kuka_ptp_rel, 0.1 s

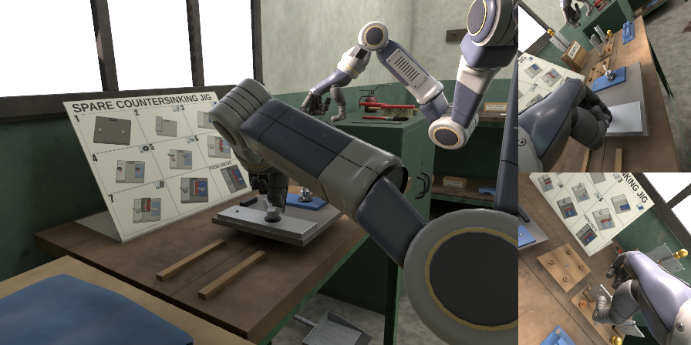R joints 71 43 -53 118 46 -98 5, 438 -310 177, 0 1 -100, 99 12 0, 22, tips 16 21 107, 17 73 108, 6 44 74, -10 40 66, -22 39 60. L joints 50 37 -71 97 75 -75 -51, 434 59 76, 4 -21 -98, -16 96 -21, 0, tips 21 -44 80, 16 -54 126, 6 -43 74, -10 -40 67, -22 -39 60. Torso joints 592. Base. Camera 235 624 296, 37 -89 -25, -93 -38 -4

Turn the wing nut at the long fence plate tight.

R: PTP_REL {A1 -0.06, A2 0.03, A3 -0.01, A4 -0.11, A5 -0.02, A6 0.05, A7 0.00}
L: PTP_REL {A1 -1.62, A2 1.34, A3 1.26, A4 -2.46, A5 1.12, A6 0.24, A7 -0.99}
